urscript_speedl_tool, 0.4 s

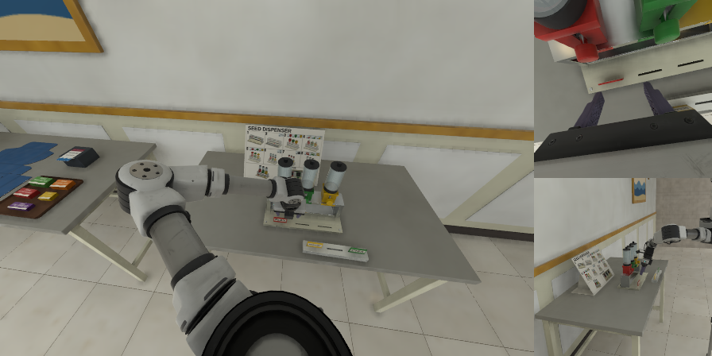R 87 608 426, 5 95 30, 99 -1 -14, 70. Base. Head 7 44. Camera 721, 0 69 72, 100 0 0

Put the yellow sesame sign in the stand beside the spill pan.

speedl(in_tool([-0.119, 0.178, -0.033, 0.00, 0.01, 0.02]), a=5)
rq_move(93)
set_base([0.000, 0.000, 0.000])
set_head([0.00, 0.00])
